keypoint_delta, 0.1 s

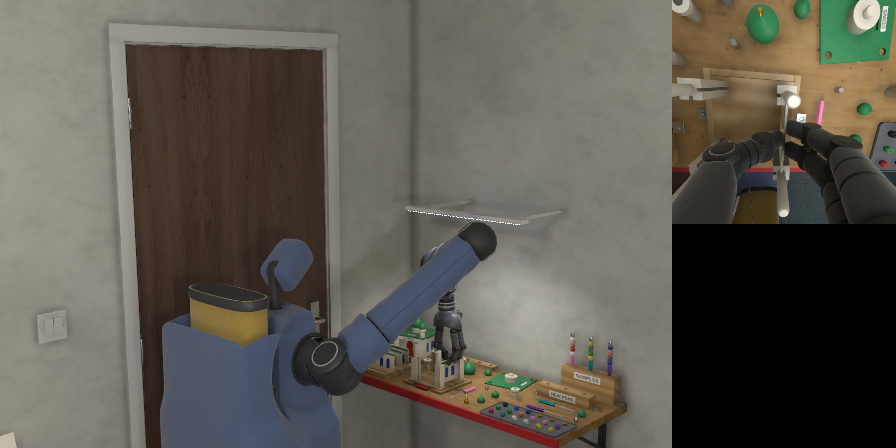R 389 945 2871, 5 100 -7, 69 -8 -72, 0, tips 0 -11 176, 15 10 177, -15 9 178. Base. Camera 1049, 0 16 99, 100 1 0

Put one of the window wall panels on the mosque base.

R499508499502500502502500502t500513494i500490496m500489495 B500500500
